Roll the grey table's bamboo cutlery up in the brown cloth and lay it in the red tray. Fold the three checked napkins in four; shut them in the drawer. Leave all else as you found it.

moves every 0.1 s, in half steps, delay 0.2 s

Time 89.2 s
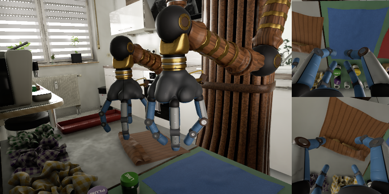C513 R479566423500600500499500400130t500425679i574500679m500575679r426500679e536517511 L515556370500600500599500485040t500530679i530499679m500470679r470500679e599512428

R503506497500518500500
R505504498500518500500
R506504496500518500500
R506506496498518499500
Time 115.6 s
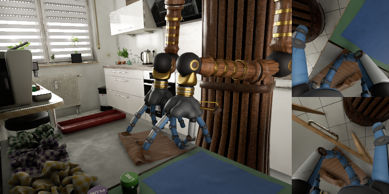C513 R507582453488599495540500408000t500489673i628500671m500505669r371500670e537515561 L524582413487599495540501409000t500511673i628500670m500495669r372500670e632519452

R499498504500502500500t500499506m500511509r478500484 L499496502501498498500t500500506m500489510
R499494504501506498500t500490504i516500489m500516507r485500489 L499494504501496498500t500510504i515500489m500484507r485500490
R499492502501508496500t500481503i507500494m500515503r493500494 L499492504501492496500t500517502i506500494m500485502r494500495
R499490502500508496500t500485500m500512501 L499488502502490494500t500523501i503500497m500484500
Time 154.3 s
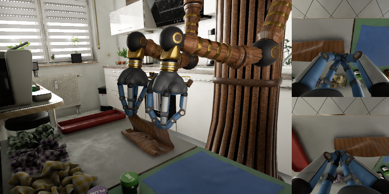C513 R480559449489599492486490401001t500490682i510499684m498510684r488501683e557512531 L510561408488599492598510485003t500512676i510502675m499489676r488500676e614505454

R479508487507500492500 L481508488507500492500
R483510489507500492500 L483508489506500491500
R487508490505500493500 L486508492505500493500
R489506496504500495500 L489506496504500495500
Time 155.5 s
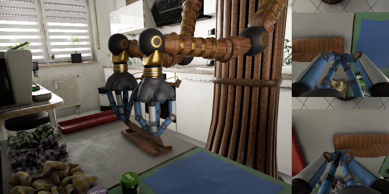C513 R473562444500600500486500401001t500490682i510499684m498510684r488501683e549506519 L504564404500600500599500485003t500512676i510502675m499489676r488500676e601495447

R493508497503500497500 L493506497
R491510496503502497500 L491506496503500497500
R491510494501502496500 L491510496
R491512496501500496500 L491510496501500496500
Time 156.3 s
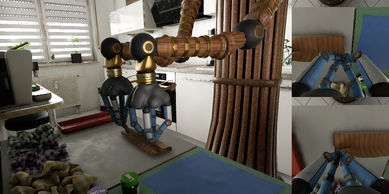C513 R470566442504600504485504401001t500490682i510499684m498510684r488501683e545502512 L500568401504600503599496485003t500512676i510502675m499489676r488500676e593488443

R493512497504500495500 L496512499501500496500i489498494
R494514498504500495500 L496510500501500496500
R494514498501500496500 L498512499501500496500
R494514500501500496500 L500508500503500497500
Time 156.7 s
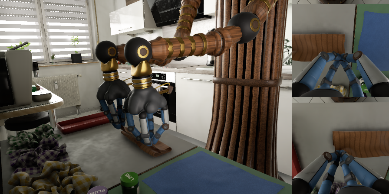C513 R468569440508599506485507401001t500490682i510499684m498510684r488501683e541498508 L498571400507600505599493485003t500512676i510502675m499489676r488500676e588482441

R494510500 L503506503503500497500
R497508501501500498500 L505502504
R501508503 L509500506501500498500
hold
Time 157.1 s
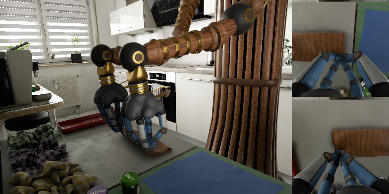C513 R466572439511599508486509401001t500490682i510499684m498511684r488501683e538495506 L497574399511599508598491485004t500512676i510502675m499489676r488499676e581473439

R501502503500500500500 L512492509
hold
L514494508
hold
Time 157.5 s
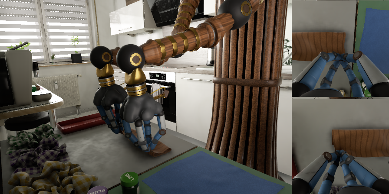C513 R466573439511599508486510401001t500490682i510499684m498511684r488501683e537495506 L496574399511599509598490485004t500512676i510502675m499489676r488499676e579471438

R500500504
hold
R499500502
R499502502
R497504501
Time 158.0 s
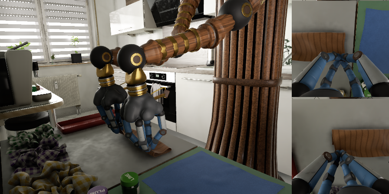C513 R466573439511599508486510401001t500490682i510499684m498511684r488501683e537495505 L496574399511599509598490485004t500512676i510502675m499489676r488499676e580471438

R497504501
R497502501
hold
hold
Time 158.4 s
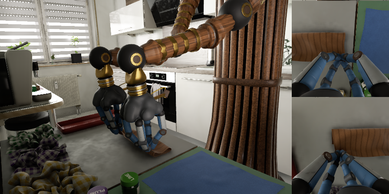C513 R466573438511599508486510401001t500490682i510499684m498511684r488501683e537494505 L496574398511599509598490485004t500512676i510502675m499489676r488499676e580471438

R502500505
hold
L512494509501500498500
Le465446486
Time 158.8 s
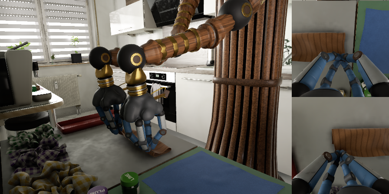C513 R465573438511599508486510401001t500490682i510499684m498511684r488501683e536494505 L496574398511599509598490485004t500512676i510502675m499489676r488499676e580471438

hold
Le488486491
L515492506e482470486
Le478466485
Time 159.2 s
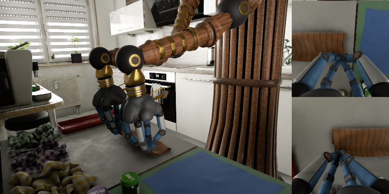C513 R465573438511599508486510401001t500490682i510499684m498511684r488501683e537495505 L496574398512599509598489485004t500512676i510502675m499489676r488499676e578469438

hold
hold
L513492510
hold
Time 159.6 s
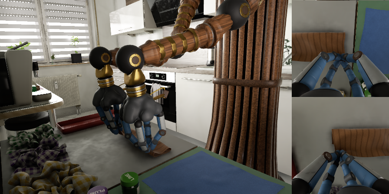C513 R465573438511599508486510401001t500490682i510499684m498511684r488501683e537496505 L496575398512599509598489485004t500512676i510502675m499489676r488499676e578471438

hold
L512494507
R501502503499500502500 L510496506497500501500
R501504503496500505500 L512494509
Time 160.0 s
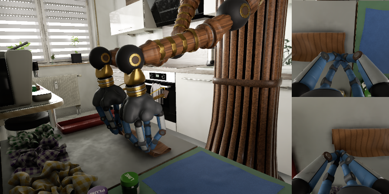C513 R465573438511599508486510401001t500490682i510499684m498511684r488501683e537496505 L496575398512599509598489485004t500512676i510502675m499489676r488499676e578471438

R500504504496500505500
R500504504495500507500 L513492510
R501504503494500509500 L512494509499500502500
R501506503493500506500
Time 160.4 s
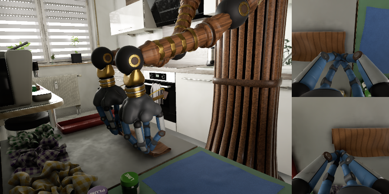C513 R465574438508600506486507401001t500490682i510499684m498510684r488501683e538498506 L496575398512599508598489485004t500512676i510502675m499489676r488499676e577470438

R499506502493500506500 L516494508497500503500
R499508502495500507500 L514496508
R499508502495500507500 L512500507
R497508501496500505500 L509496506497500503500
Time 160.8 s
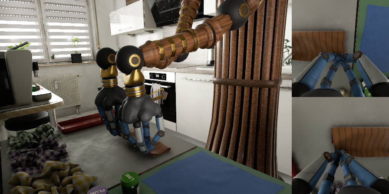C513 R465575438502600502486502401001t500490682i510499684m498510684r488501683e541501510 L495576398511599507598490485004t500512676i510502675m499489676r488499676e578471439

R497508501497500503500 L512496509
R498506499497500503500 L514502508499500504500
R497506501497500503500 L510494506499500504500
R499506502 L516498508497500501500
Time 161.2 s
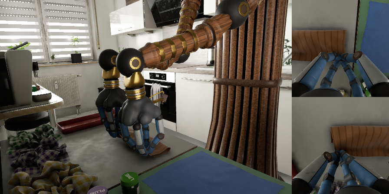C513 R464576437499600499486499401001t500490682i510499684m498510684r488501683e543502511 L494577397509599506599492485004t500512676i510502675m499489676r488499676e577470438

R499504502 L512496507
L513496510499500502500
hold
hold
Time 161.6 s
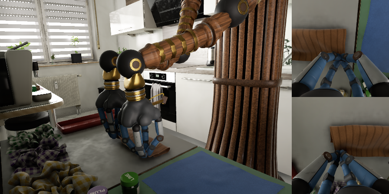C513 R464577437498600498486498401001t500490682i510499684m498510684r488501683e543503512 L493578396508600505599492486004t500512676i510502675m499489676r488499676e576469438

L516490508
hold
hold
hold
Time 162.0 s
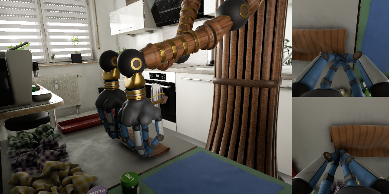C513 R464577437498600498486498401001t500490682i510499684m498510684r488501683e543503512 L494578397508600505599493486004t500512676i510502675m499489676r488499676e578472439

hold
Rt500516490i475501487m502474486r523499486 Lt500495497i491498495m501510494r509501494
Rt500503494i491501493m502490493r508499491 Lt500503500i501498499m501500498r500501498
Rt500490498i510501497m502509497r489499498 Lt500511502i512498502m501489502r489501502
Rt500485499i515501497m502515497r483500499 Lt500514503i516498504m501485503r486500503
Rt500483501i522502499m502522498r484500498 Lt500511503i515499504m501486504r487500504
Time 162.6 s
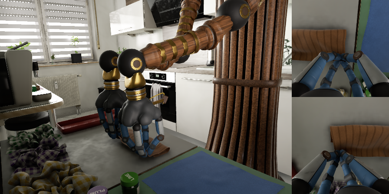C513 R464577437498600498486498401003t500488680i510498683m498510684r487500682e543503512 L494578397508600505599493486007t500514676i511501675m499487676r486500675e578471439

Rt500492499i515501497m501515497r492500498 Lt500505501i508500502m501493502r493500502
Ri505500499m500506499r498500499
Ri499500499m500499499
Rt500501500
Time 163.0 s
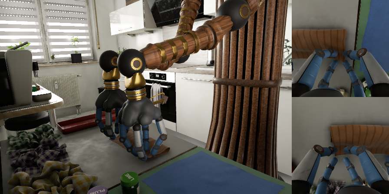C513 R464577437498600498486498401037t500472679i528500679m500528679r473500679e543503512 L494578397508600505599493486033t500527679i527500679m500473679r473500679e578471439

hold
Lr501500500
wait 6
R501498503
hold
hold
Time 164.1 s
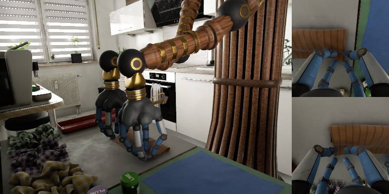C513 R464577437498600498486498401034t500473679i527500679m500527678r473500679e543503512 L494578397508600505599493486034t500527679i527500679m500473679r474500679e578471439

R500502504
Rt500495500i505500500m500505501r495500500
Rt500489500i511500500m500511501r490500500
Rt500484500i515500500m500516500r485500500
Rt500483500i518500500m500518500r482500500
Rt500483500i518500500m500518500r481500500
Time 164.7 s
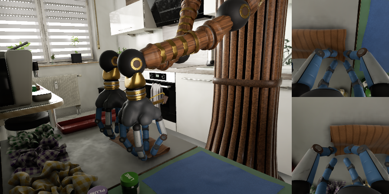C513 R464577437498600498486498401043t500468679i531500679m500531679r469500679e543503512 L494578397508600505599493486034t500527679i527500679m500473679r474500679e578471439

Rt500483500i519500500m500518500r481500500
Rt500483500i518500500m500518500r482500500
Rt500488500i513500500m500513500r487500500
R501500503
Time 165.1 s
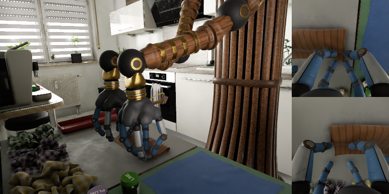C513 R464577437498600498486498401087t500446679i553500679m500553679r447500679e543503512 L494578397508600505599493486034t500527679i527500679m500473679r474500679e578471439

hold
hold
hold
hold
hold
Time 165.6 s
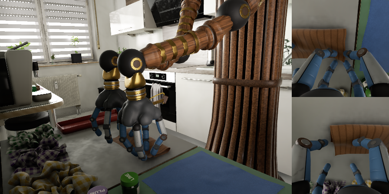C513 R464577437498600498486498401111t500434679i565500679m500565679r434500679e543503512 L494578397508600505599493486034t500527679i527500679m500473679r474500679e578471439

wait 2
L513492505
L512492503499502502500
L512490503499502504500
L514490501
L514492497497500503500
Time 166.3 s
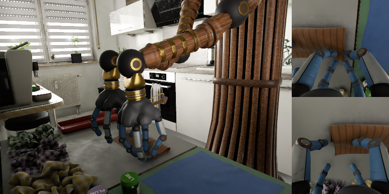C513 R464577437498600498486498401111t500434679i565500679m500565679r434500679e543503512 L493578396507600505599493485034t500527679i527500679m500473679r474500679e577469438

L511490494498500506500
L513492494499502504500
L510490491499502504500
L513490490498502506500
